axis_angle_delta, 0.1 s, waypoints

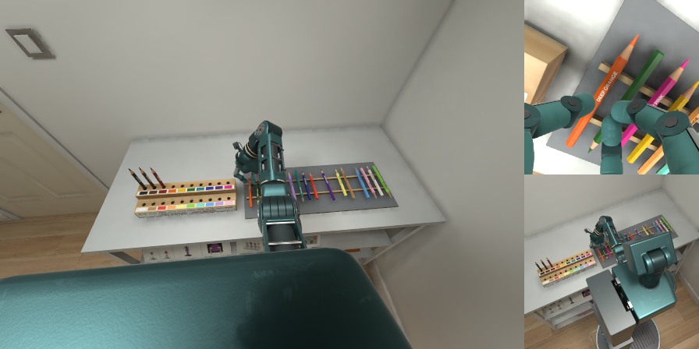R 36 553 77, 3 0 -100, 100 1 3, 12, tips 0 -26 152, 8 4 153, -8 5 153. Base. Head 85 52. Camera 37 75 717, 5 61 -79, 100 -9 0

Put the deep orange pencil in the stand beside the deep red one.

position: 0.1 0.0 -0.8; rotation: -0.03 -0.84 -0.55 0.5; index: -0.1 0.0 0.0; middle: 0.1 0.0 0.0
base: -0.1 0.0 0.0
head: -0.9 0.2
